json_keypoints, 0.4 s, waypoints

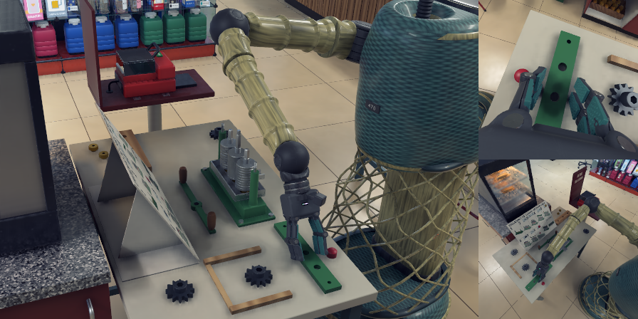R 687 312 28, 9 53 -84, 99 -17 0, 54. Base. Camera 1485 1159 969, -48 -71 -51, -84 54 4
{"arm": {"points": [675.6, 247.7, 129.0, 650.0, 318.1, 28.2, 723.0, 305.5, 28.1]}, "base": [0.0, 0.0, 0.000]}

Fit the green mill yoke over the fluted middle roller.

{"arm": {"points": [676.0, 247.4, 134.6, 662.3, 315.7, 33.7, 711.5, 307.1, 33.7]}}
